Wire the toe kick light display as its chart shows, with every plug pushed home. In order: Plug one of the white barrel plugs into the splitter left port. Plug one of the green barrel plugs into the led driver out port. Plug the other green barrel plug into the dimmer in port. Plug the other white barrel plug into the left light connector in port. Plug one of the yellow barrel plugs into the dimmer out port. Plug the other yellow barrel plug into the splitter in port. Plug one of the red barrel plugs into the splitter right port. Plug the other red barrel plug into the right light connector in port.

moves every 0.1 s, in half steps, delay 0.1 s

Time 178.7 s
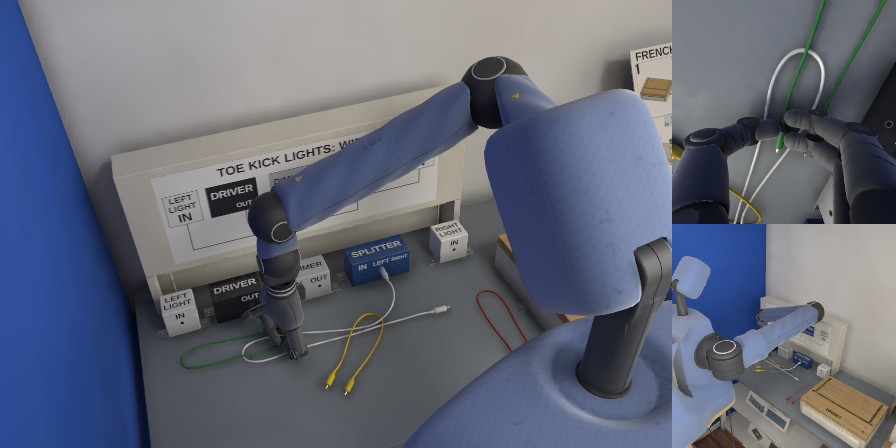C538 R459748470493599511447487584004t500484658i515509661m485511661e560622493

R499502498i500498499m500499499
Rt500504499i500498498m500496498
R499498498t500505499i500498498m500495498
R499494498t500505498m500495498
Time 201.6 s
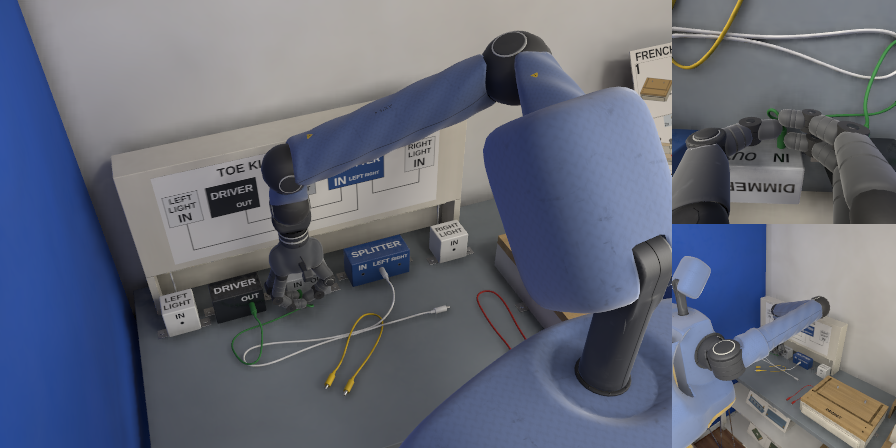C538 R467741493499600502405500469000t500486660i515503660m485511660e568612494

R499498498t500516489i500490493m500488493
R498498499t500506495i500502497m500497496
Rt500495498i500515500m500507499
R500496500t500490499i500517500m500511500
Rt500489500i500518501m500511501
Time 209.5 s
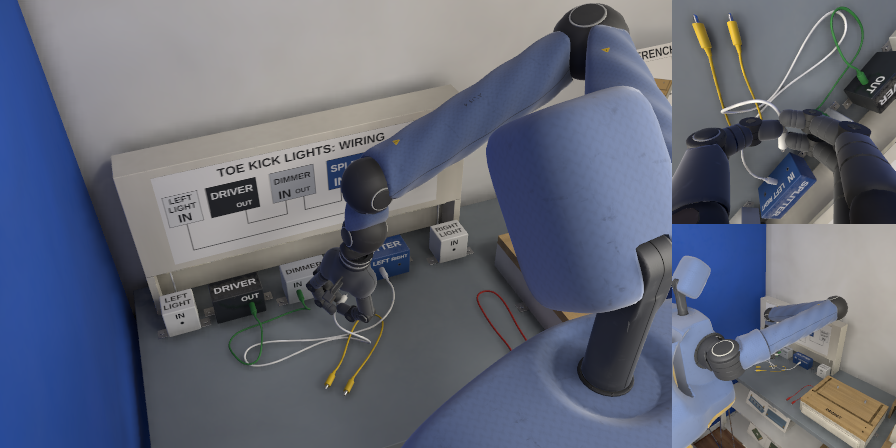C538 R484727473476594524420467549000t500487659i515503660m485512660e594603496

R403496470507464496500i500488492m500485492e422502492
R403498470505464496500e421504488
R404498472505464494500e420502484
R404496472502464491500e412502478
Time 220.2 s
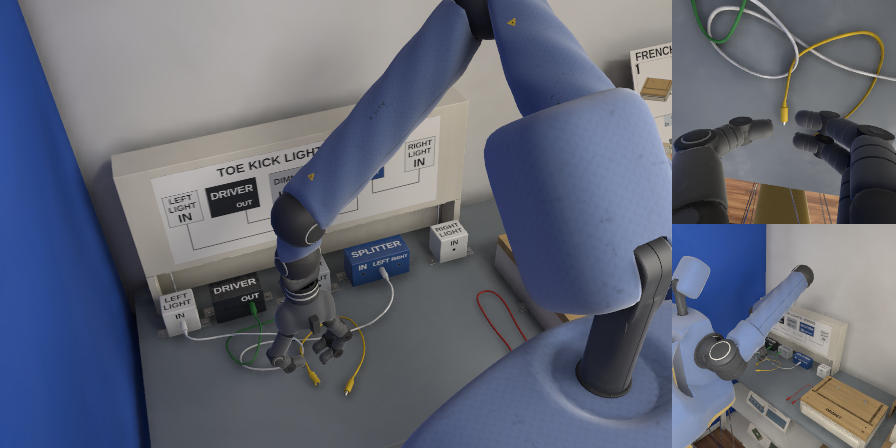C538 R474737448500600500587500549023t500477659i515522660m485522660e549577476

R493548511502492501500e489554520
R495540506502494501500e502558527
R498526501e504546522
R499514498e504528513
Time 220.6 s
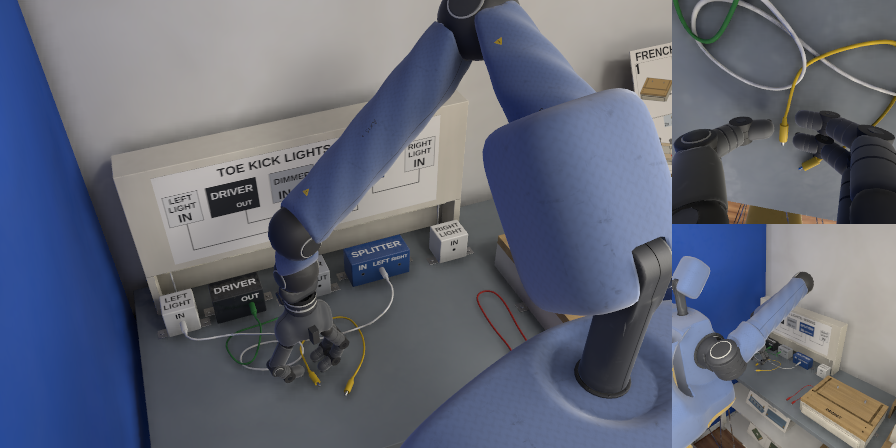C538 R473746450500600500585500553023t500477659i515522660m485522660e548587480

hold
R499500496
hold
hold
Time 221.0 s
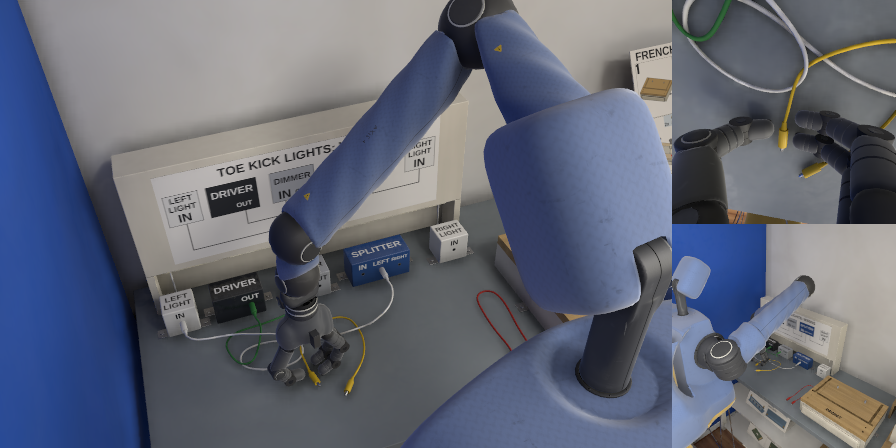C538 R473748450500600500585500553023t500477659i515522660m485522660e548589481

hold
R499500498t500506500i500495500m500496500
R501504498
Ri500495500m500496500
Rt500503500i500495500m500496500
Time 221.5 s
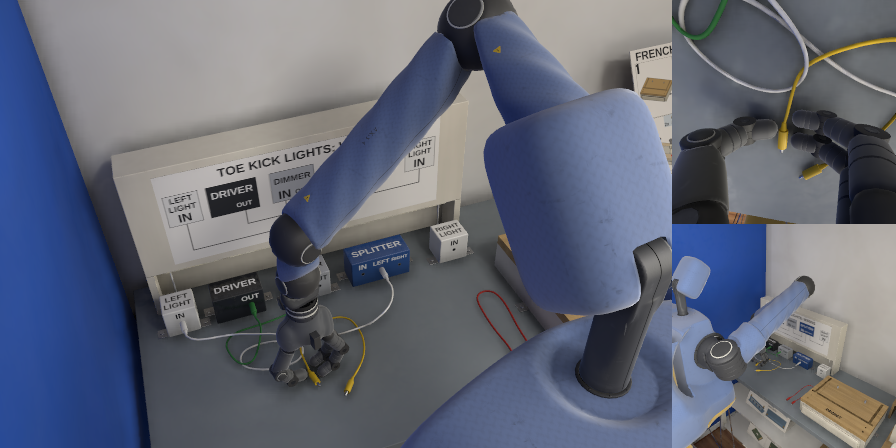C538 R473749450500600500585500553014t500482659i515518660m485518660e548589481

Rt500503500i500495500m500496500
Rt500503500i500495500m500496500
Rt500503500i500495500m500495500
Rt500504500i500495500
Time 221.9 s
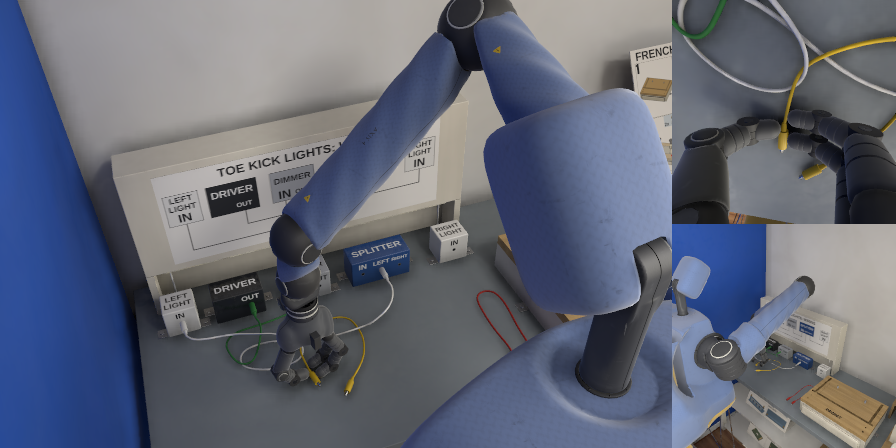C538 R473748450500600500585500553007t500484659i515513660m485515660e548589481

Rt500499500i500495500m500501500
Ri500494500m500501500
Ri500494499
Ri500494499
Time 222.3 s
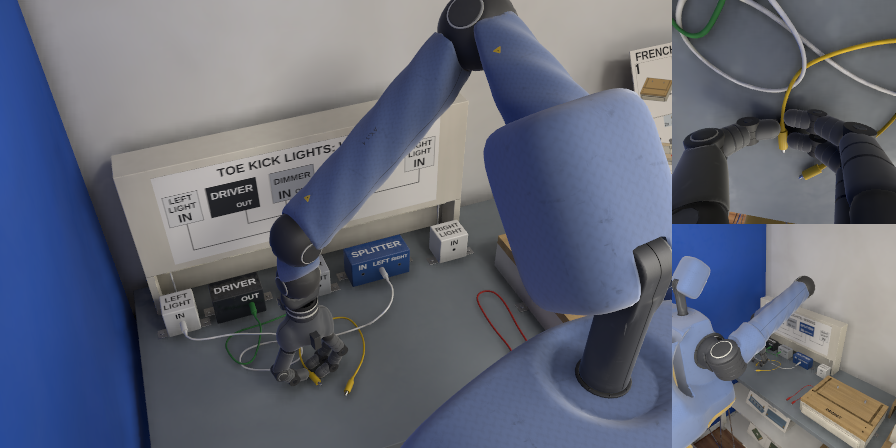C538 R473748450500600500585500553005t500483659i515507661m485515660e548589481

Rt500504498i500498498m500497499
Rt500509495i500496496m500494497
R499496496t500509495i500495496m500493497
R499490496t500508496
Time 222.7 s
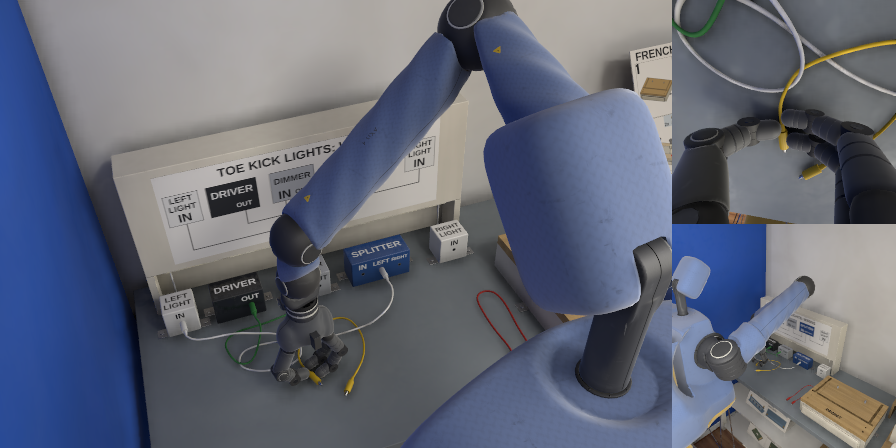C538 R473748450500600500585500553002t500486658i515506660m485514660e548589481

R499480498
R499472498500504500500
R501464502501516502500m500493497
R502458506501532504500
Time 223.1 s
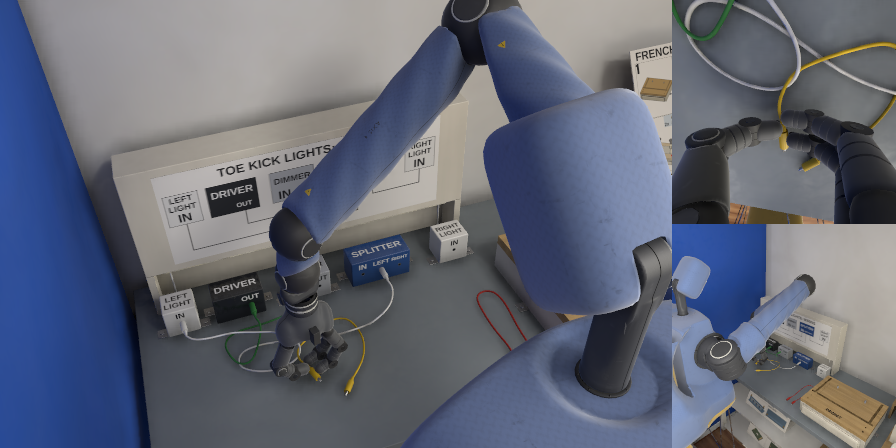C538 R473743450499600501588500548001t500487658i515505659m485514660e551586481

R505462509504548507500e536488510
R505468511505560509500t500509496i500493497m500492496e537494512
R508474514503564511500t500510495i500492496m500490495e543504517
R508480514504564513500t500512493i500491494m500489494e545508518
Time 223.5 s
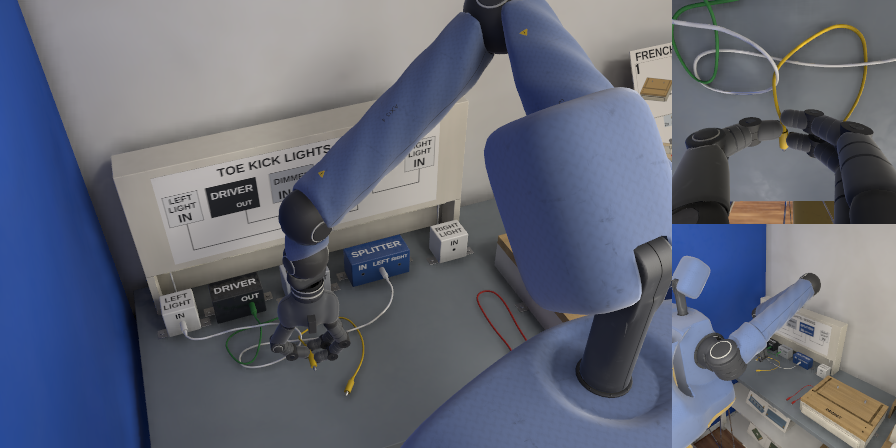C538 R474736453494600504599505513000t500487658i515505660m485514660e557584482

R507484517504564513500t500513492i500489494m500487494e543512518
R510488518502564512500t500515491i500488493m500486493e539516518
R510490520500566513500e536516516
R510492518497566511500t500516490m500486492e532518516
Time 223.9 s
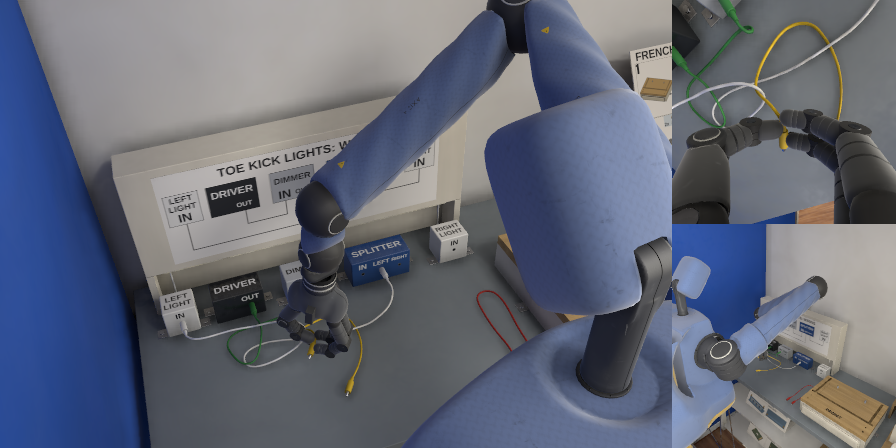C538 R476733458486598511589517458000t500488658i515504660m485513660e569586487

R509494516495564510500i500488492m500486492e529520514
R508494519492564509500e529520514
R508496519492564507500e525522513
R508496519492564507500e522522512
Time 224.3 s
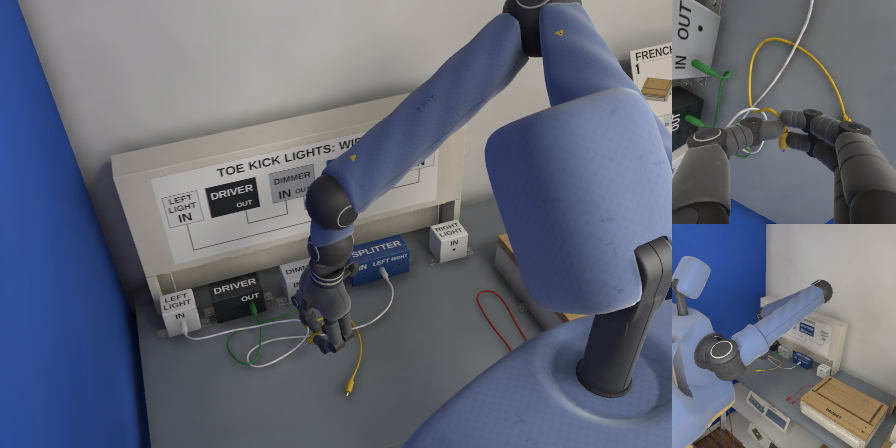C538 R478732462485598512562519424000t500488659i515504660m485513660e573589489

R508498519492564507500e524522512
R508498519492564507500e524522512
R508498519492566507500e522526512
R508498521492566507500e524522512
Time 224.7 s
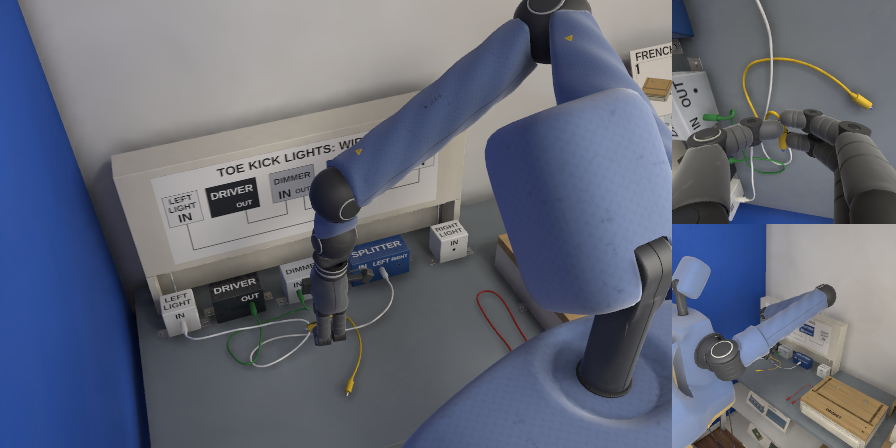C538 R480732467486598513517515403000t500488659i515504660m485513660e578593491

R508500519490566507500e526522511
R506500519489564505500e524526512
R507500523487564504500e526526511
R505502524484564503500
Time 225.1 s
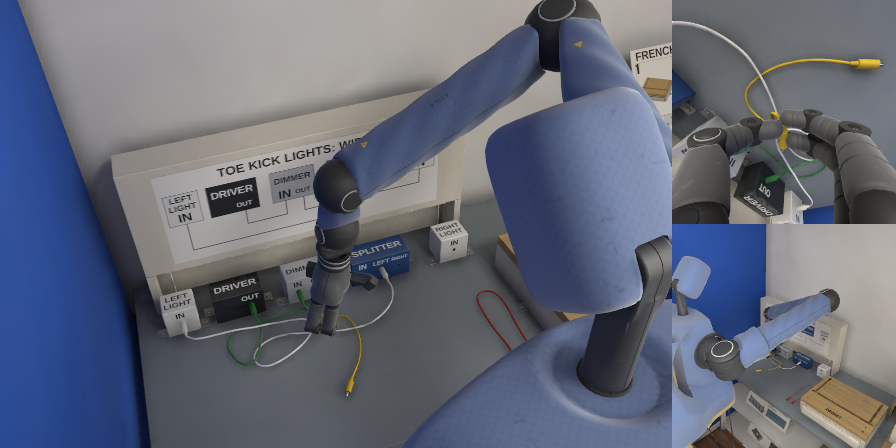C538 R482733473487599510460504408000t500488659i515504660m485513660e585599494

R503504524484562501500
R504504526483562499500
R502506527481562499500e522536510
R500510529483562499500e515534508
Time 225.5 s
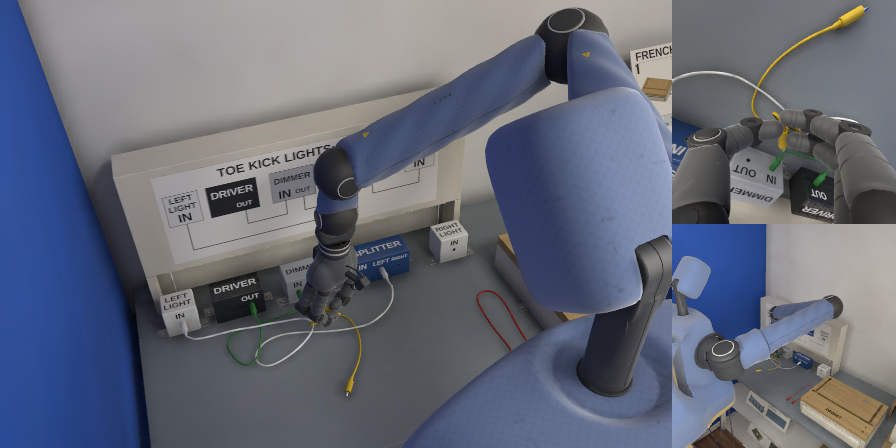C538 R483734479490599502422493438000t500488659i515504660m485513660e590606496

R498512528487554498500e511530507
R495512525491540498500
R493512519496522499500
R494512514498510501500
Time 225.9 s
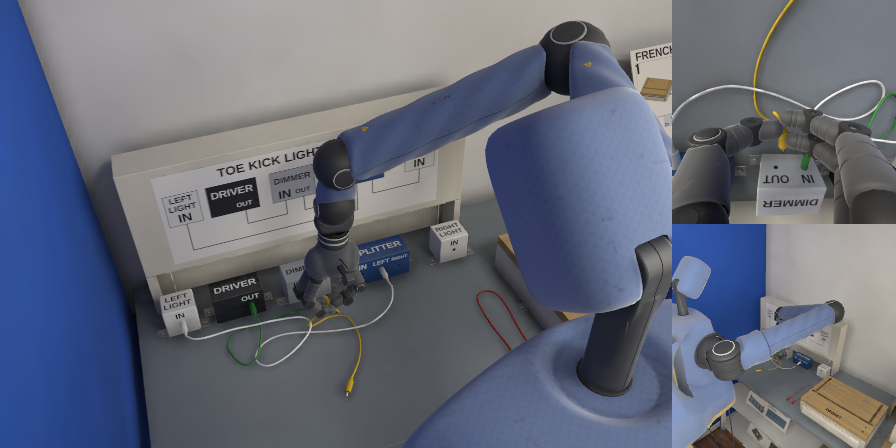C538 R483737484490600497407490465000t500488659i515504660m485513660e591610497

R495506510500502500500
hold
hold
hold
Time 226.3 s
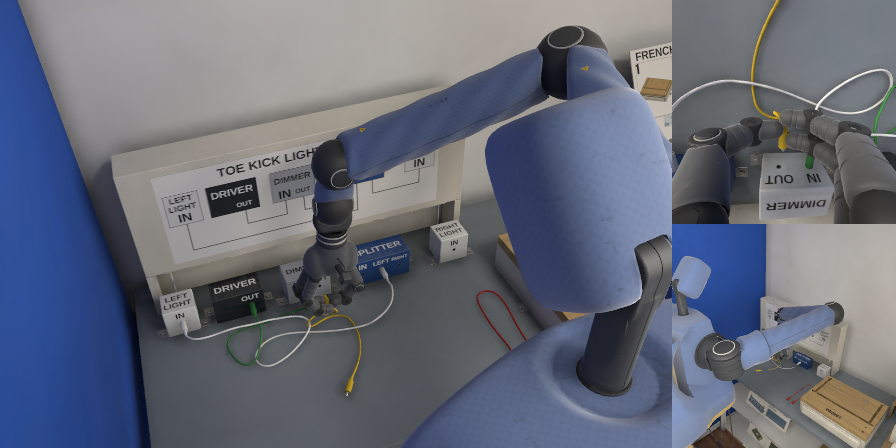C538 R482739486491599497406490467000t500488659i515504660m485513660e590612497

R496498514502502501500
R492500529504504501500
R492502529
R492504523
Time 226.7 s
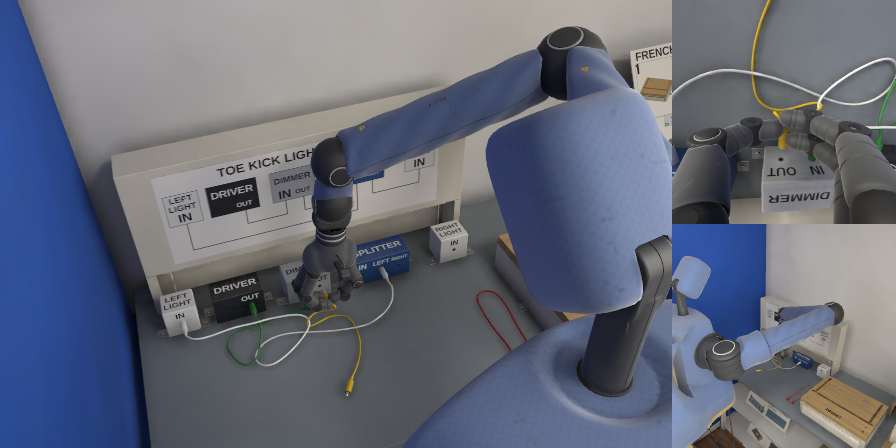C538 R481739491490599498406490469000t500488659i515504660m485513660e590613497

R493504517502500501500
R493502512
R497502509
R496502507e494502500
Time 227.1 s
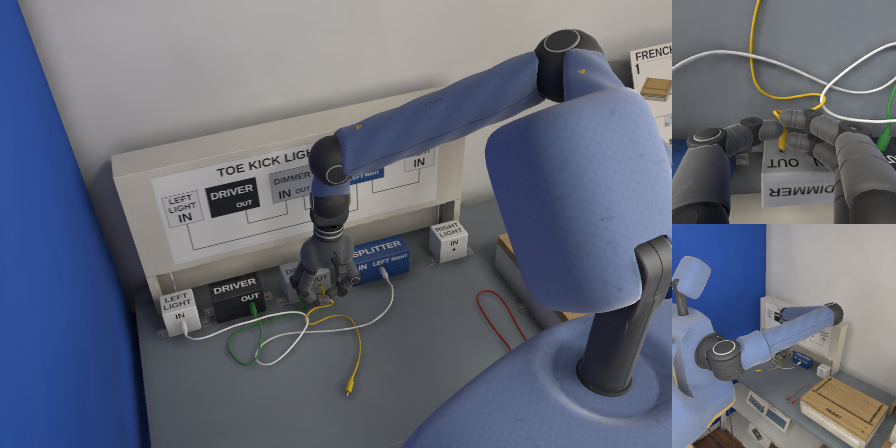C538 R480740495490599499406490468000t500488659i515504660m485513660e589614498

R495502510m500486493
R493500512
R493500517
R492498521
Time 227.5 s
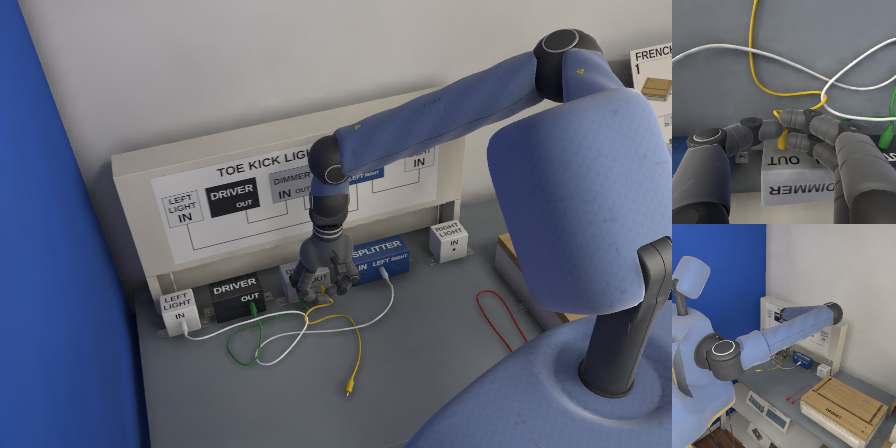C538 R479741496489599500406490468000t500488659i515504660m485513660e589614497

R493498519
R492498521
R492498521
hold
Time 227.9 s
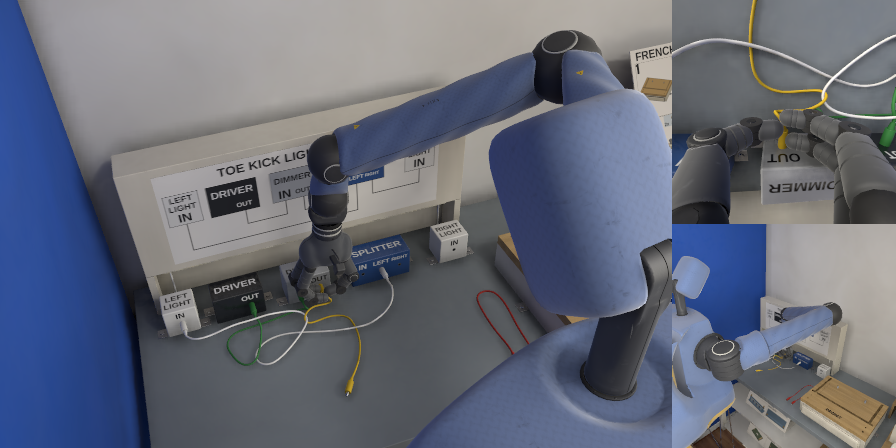C538 R479741497490599500406490468000t500488659i515504660m485513659e588614497

hold
R498498509
R502500501
R504502501
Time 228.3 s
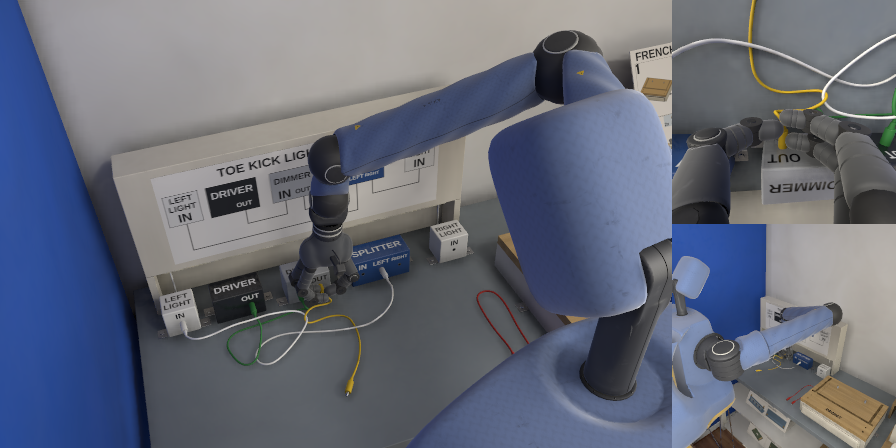C538 R479741497489599500406490468000t500488659i515504660m485513660e588614498

R504502505
R502500512
R497500518
R496498520
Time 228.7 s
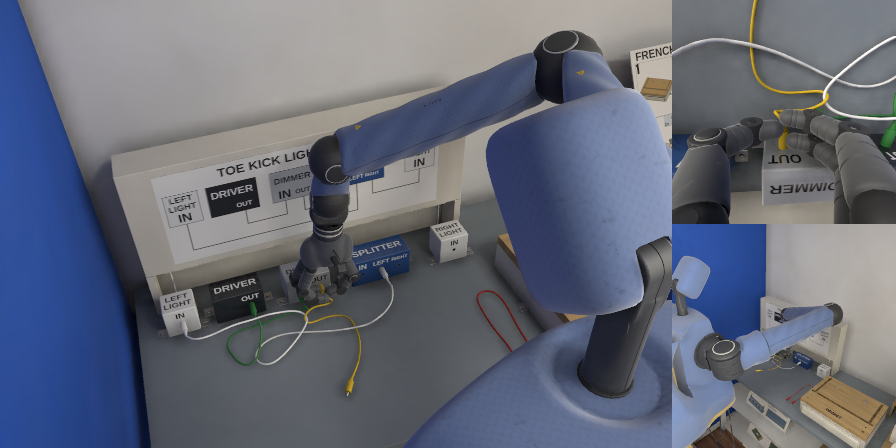C538 R479741497489599500406490468000t500488658i515504660m485513659e589615498

R494496523
R493496525
R493496525
hold
R493496525
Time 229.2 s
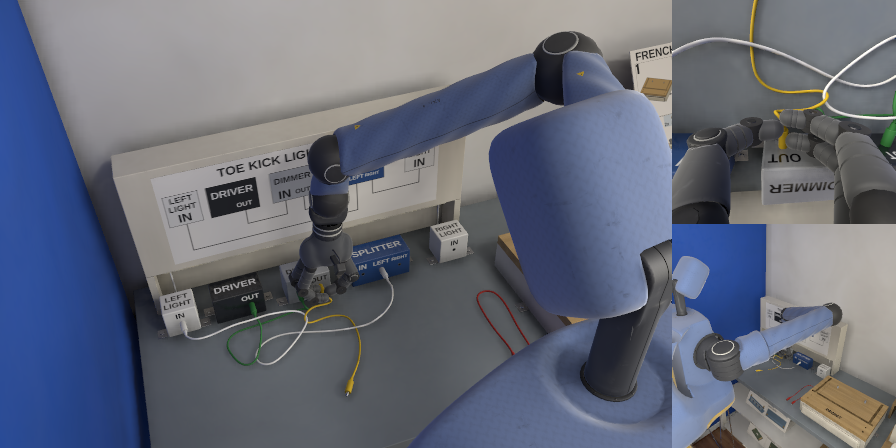C538 R479741497489599500406490468000t500488659i515504660m485513660e588615498

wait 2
R495494510e493492498
R495492497
R493492498
R492492502
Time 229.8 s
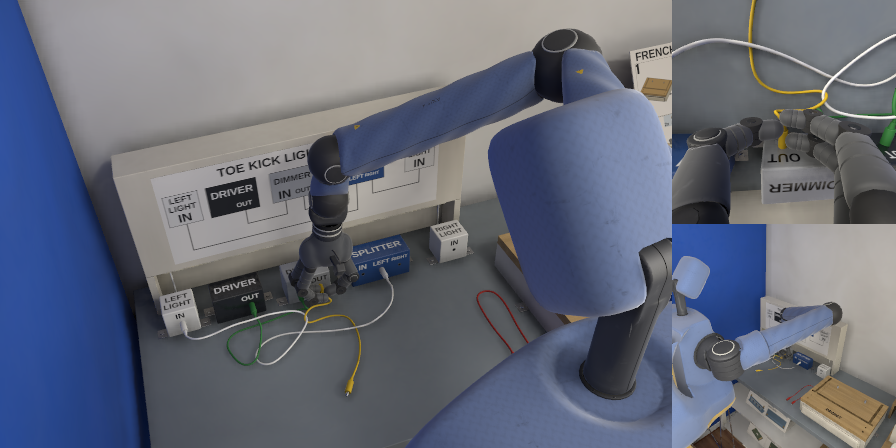C538 R479741497489599500406490469000t500488659i515504660m485513660e588614497

R490492509
R490492516
R489494520
R488496522
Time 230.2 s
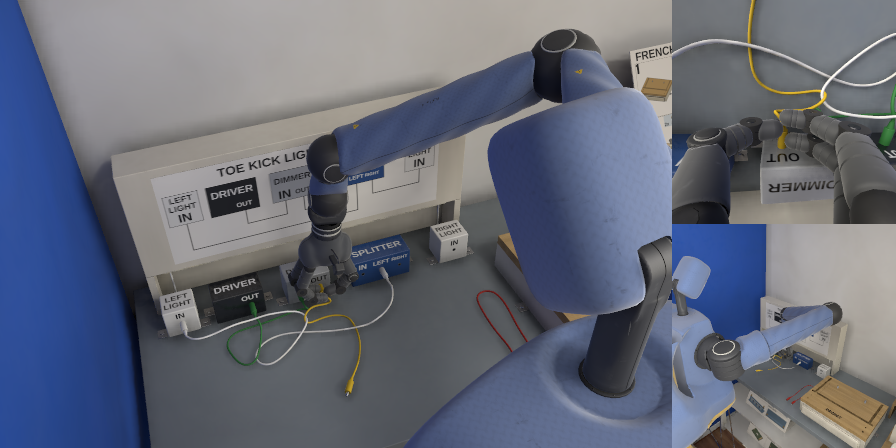C538 R478741497490599499406490469000t500487659i515504660m485512660e588614497

R488498524
R490498524
hold
hold
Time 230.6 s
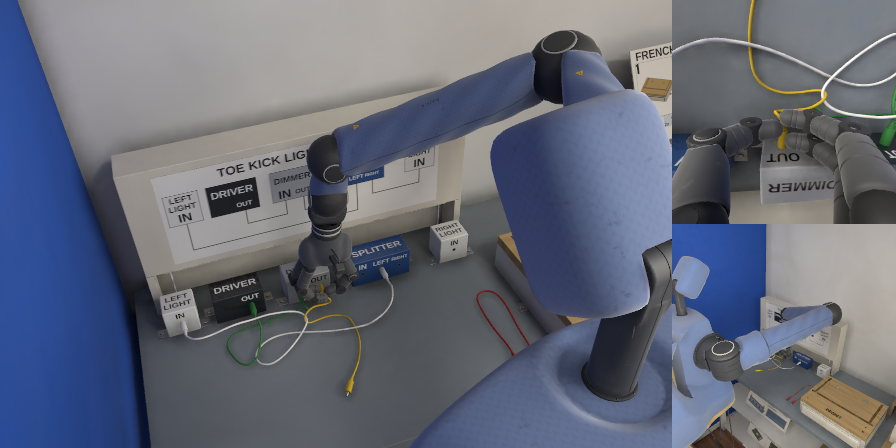C538 R478741497489599500406490468000t500487659i515504660m485512660e588614497

R494496508
R499496496
R498496494
R499496496
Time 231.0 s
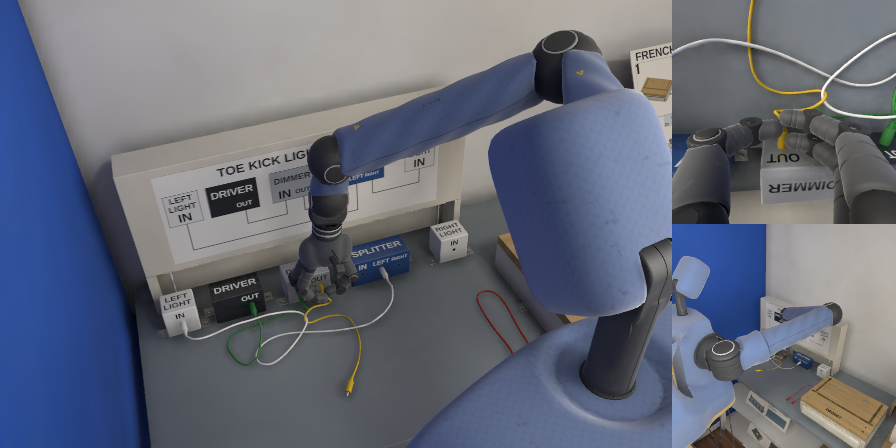C538 R478741497489599500406490469000t500487659i515504660m485512660e588614498

hold
hold
Rt500514491i500490493m500488494
R498498499t500504496i500501497m500497497
